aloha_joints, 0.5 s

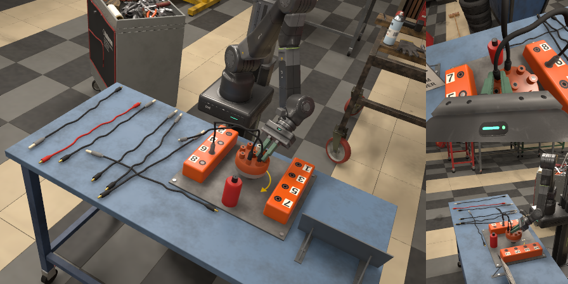R joints -53 42 111 -87 46 144, 487 291 141, 75 -21 -63, -28 -96 -1, 14. Torso joints 500. Base. Camera 1569 529 1028, -73 -29 -62, -46 88 14
[-0.921, 0.726, 1.939, -1.521, 0.810, 2.522, 0.13, 0.500, 0.000, 0.000, 0.000]

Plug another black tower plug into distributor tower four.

[-0.916, 0.719, 1.938, -1.500, 0.793, 2.496, 0.27, 0.499, 0.000, 0.000, 0.000]
